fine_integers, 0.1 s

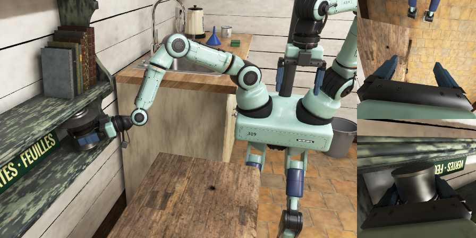R 316 -730 835, 43 -86 -27, 89 45 0, 86. L 297 -7 1092, 0 0 -100, 0 100 0, 94. Camera 1204 -116 1401, -87 -24 -44, -27 96 1
31606,-73039,83531,10046,16264,-7660,8581,29748,-675,109179,-11,-31413,0,9400

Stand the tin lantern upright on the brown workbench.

31606,-73038,83028,10039,16249,-7670,9374,29733,-639,109182,-10,-31414,6,9400
